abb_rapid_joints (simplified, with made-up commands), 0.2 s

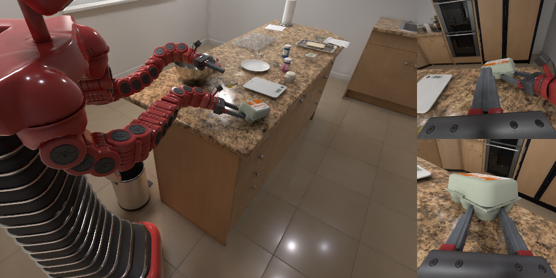R joints -23 26 -21 1 102 25 89, 716 254 965, 93 -16 -33, -16 -99 0, 48. L joints 99 22 -30 9 58 -31 113, 643 427 1105, 77 -61 -17, -62 -79 0, 0. Torso joints 619. Camera 386 -666 1602, 14 75 -64, 99 -16 3
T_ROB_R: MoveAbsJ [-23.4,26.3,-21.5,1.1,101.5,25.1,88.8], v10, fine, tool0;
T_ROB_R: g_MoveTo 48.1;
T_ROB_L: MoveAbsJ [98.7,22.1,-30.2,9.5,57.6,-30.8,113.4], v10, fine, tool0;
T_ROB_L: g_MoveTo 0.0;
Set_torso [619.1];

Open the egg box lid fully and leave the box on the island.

T_ROB_R: MoveAbsJ [-9.9,24.5,-30.1,2.2,90.5,24.5,86.0], v300, fine, tool0;
T_ROB_R: g_MoveTo 42.2;
T_ROB_L: MoveAbsJ [97.9,22.0,-30.7,9.2,57.3,-30.6,112.9], v60, fine, tool0;
T_ROB_L: g_MoveTo 0.2;
